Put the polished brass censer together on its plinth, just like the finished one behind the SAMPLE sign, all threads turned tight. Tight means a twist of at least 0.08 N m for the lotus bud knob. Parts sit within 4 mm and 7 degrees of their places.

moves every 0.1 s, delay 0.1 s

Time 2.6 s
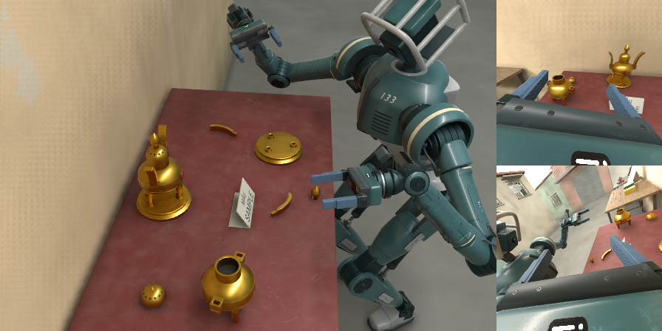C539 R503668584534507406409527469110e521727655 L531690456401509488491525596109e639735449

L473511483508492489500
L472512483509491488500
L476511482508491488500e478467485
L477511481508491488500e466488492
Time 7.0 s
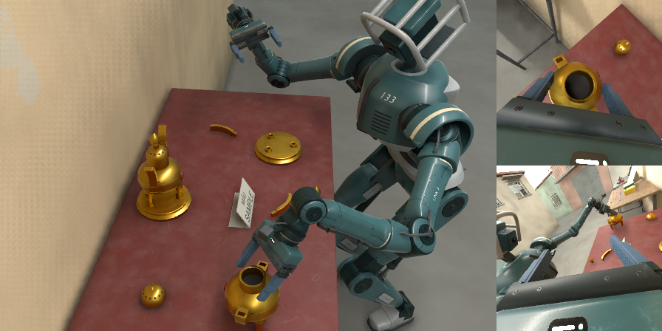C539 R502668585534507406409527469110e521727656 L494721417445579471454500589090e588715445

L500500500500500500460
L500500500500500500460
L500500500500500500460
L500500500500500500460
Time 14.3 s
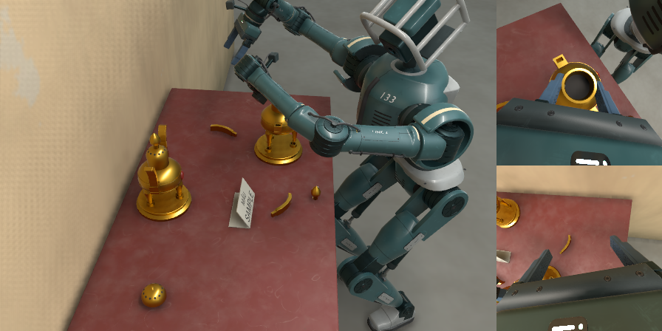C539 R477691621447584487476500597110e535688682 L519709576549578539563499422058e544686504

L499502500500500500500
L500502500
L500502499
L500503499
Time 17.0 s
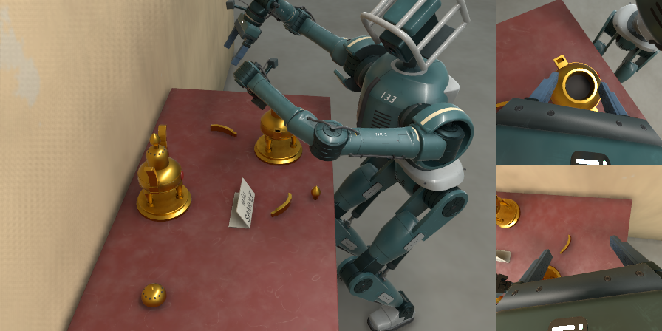C539 R477691621447584487476500597110e535688682 L518714577549578539563499422080e543689504

hold
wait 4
L499500500
hold
hold
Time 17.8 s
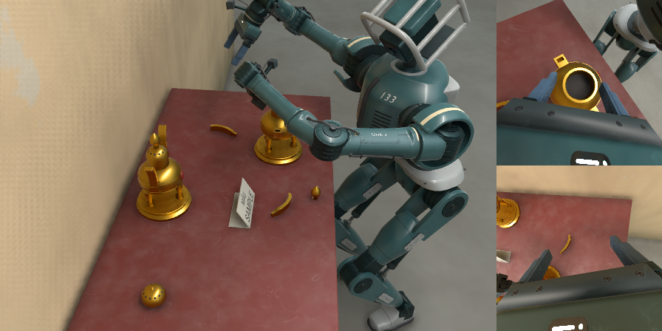C539 R477691621447584487476500597110e535688682 L518714576549578539563499422080e543689504

hold
R500500498499502497460 L497495497
R500501496499504493460 L493489494
R499502493499506488460 L486478489
R499502492498507485460 L481470485500499500500e503475512
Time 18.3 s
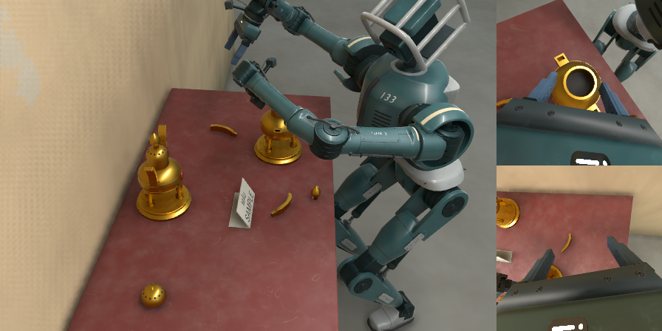C539 R477691620451586488479502598095e533687681 L517712575549578539563499422080e543688505

R499501491497508483460e484489482 L481470483500495500500e504474506
R499501491498508483463e487486483 L483475482500489500500
R499501491498509483500e488486483 L486483482500485499500
R499501491498509483500e490486484 L488487482499482499500
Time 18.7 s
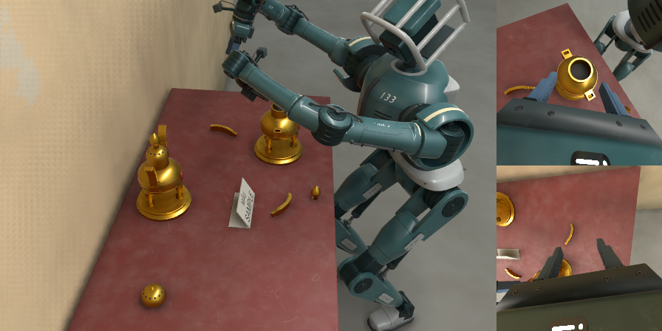C539 R476692617471595489491508599059e527683673 L509701569546578542569499427080e545679506

R499500491498508483500e491484483 L489489484499481499500
R499500491498508483500e492485483 L490489484499480500500
R499500490497509483500e492487483 L489490483499480500500
R499500490497509484500e492488483 L489490482499480500500
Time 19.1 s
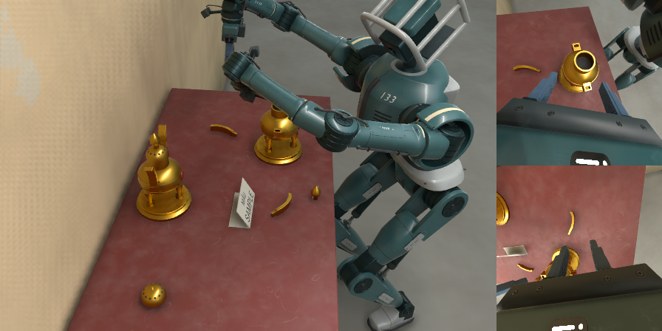C539 R476692613494599489505512599040e523677666 L505696562534578552586497448080e547677496

R499500490498508484500e493487482 L490490482500480499500
R499500491498508483500e496483482 L492491480500480499500
R499504490497509483500e496485483 L494492477499481500500
R498509490497509484500e495491484 L496493475499481500500
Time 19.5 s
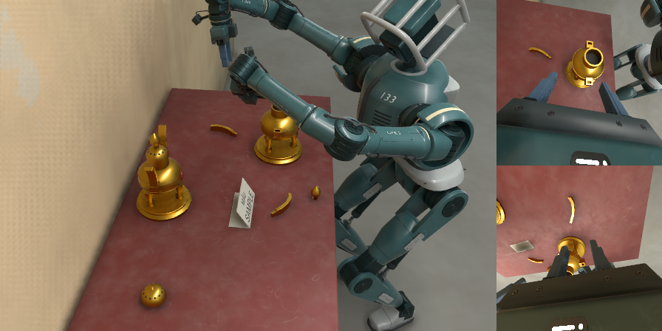C539 R476692609517597485520512597040e520671659 L500692554519578559597496475080e551675485

R498522490498508484500e493500486 L498494472499481499500
R498534490498507484500 L500496470499481499500
R499545491498507486500 L502497468499480500500
R499551492498506488500 L503497468499480500500
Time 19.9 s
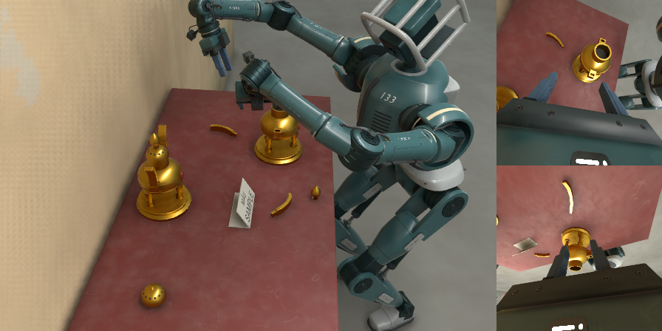C539 R475701604538590478534508594040e517671653 L499689542502580561600495503080e558673473

R499554493498505489500 L504497467499481499500
R498555493499505489500 L503497467500481499500
R498552493499505490500 L503498466500481499500
R499548493499505491500 L504498466499481499500
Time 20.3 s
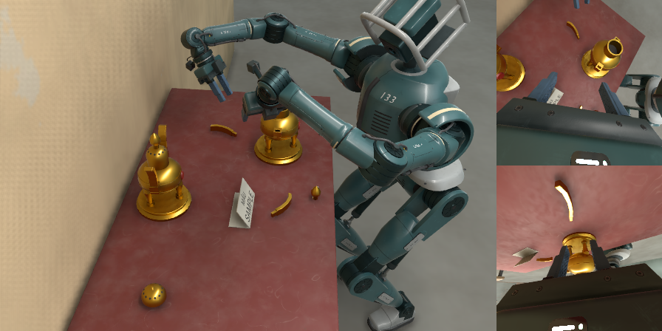C539 R474722601551582472543504590040e513682651 L501688529486580558595495531080e568673461

R500538495499504493500 L504497466499480500500
R500525497499502495500 L503497466499480500500
R499511498499501498500 L503497465499481499500
L504497466499481499500
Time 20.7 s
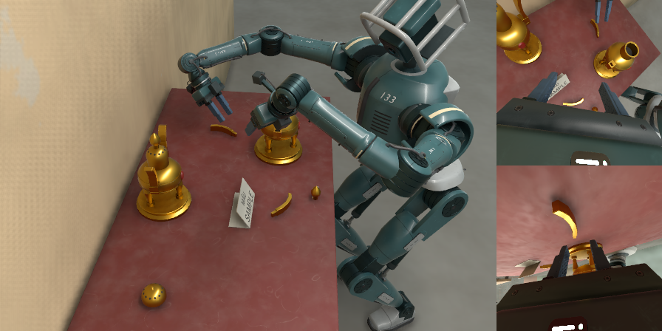C539 R474738599558575468548500588040e510691648 L502687515470581551582495557080e579672452

R500500500 L504498466499481499500
L504498465499481499500
L504498465499480499500
L505497465499480500500
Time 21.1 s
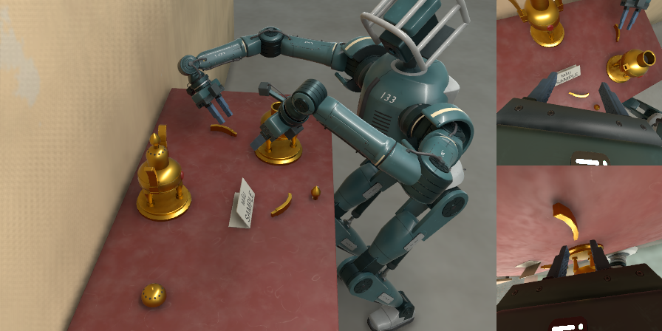C539 R474739599558575468548500588040e510691647 L504686500459582540563494577080e588672447

R500500500 L506498465499481500500
L508499466499481499500
L511500467499480499500
L515502468499480499500
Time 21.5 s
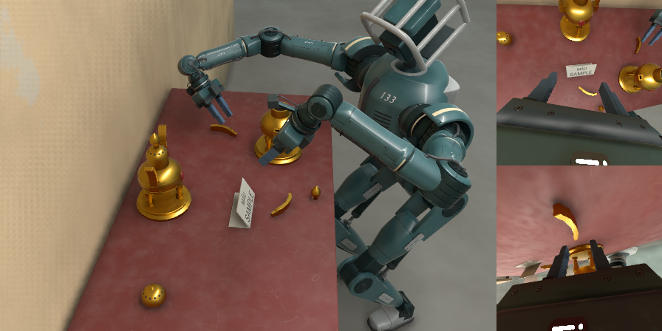C539 R474739599558575468548500588040e510691647 L506686486450582526539495592080e596672444

L519504468499481499500
L522505469499481499500
L525506470499480499500e527503494
L526506470499480499500
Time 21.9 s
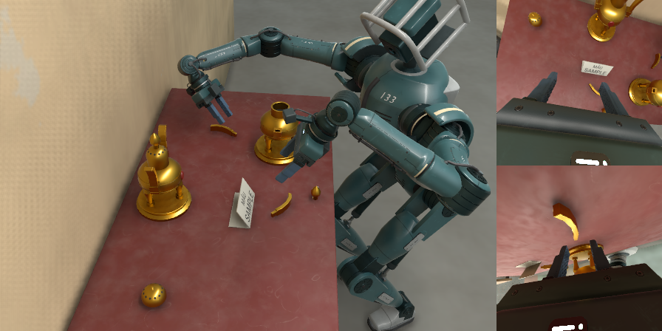C539 R474739599558575468548500588040e510691647 L513687472446583510512496599080e606674441

L527506470499481499500
L527507470499481499500
L527507471499481499500
L526507472499481499500
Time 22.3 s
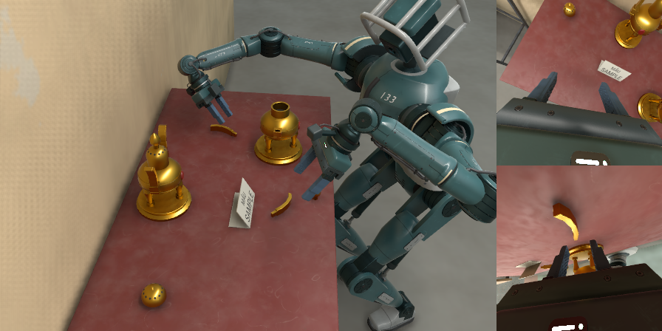C539 R474739599558575468548500588040e510691647 L525690460446584493483498599080e617677438

L522506477499484499500
L516504484499489500500
L508502491499494500500
hold
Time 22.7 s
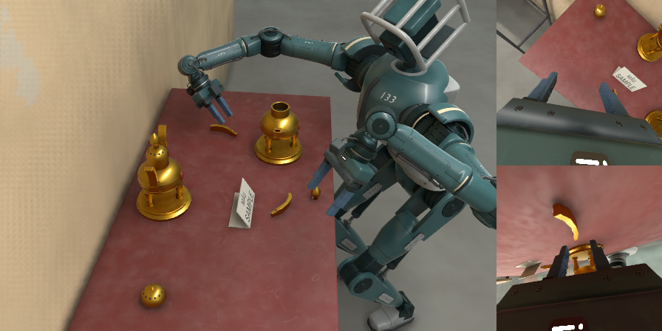C539 R474739599558575468548500588040e510691647 L534692450449584480462499592080e624681437

hold
hold
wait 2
R499500500
hold
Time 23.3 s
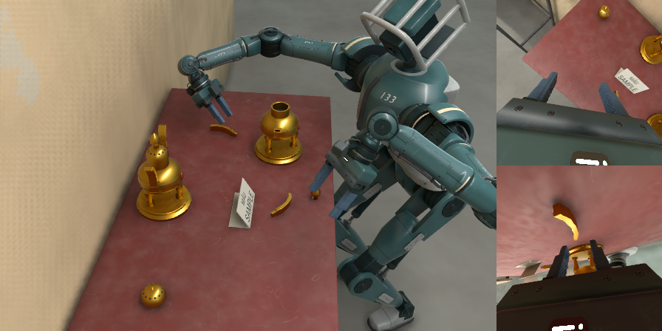C539 R474739599558575468548500588040e510691647 L534692450450584478460500592080e624681437

hold
hold
R500506499
R500512498
R500519499500500499500
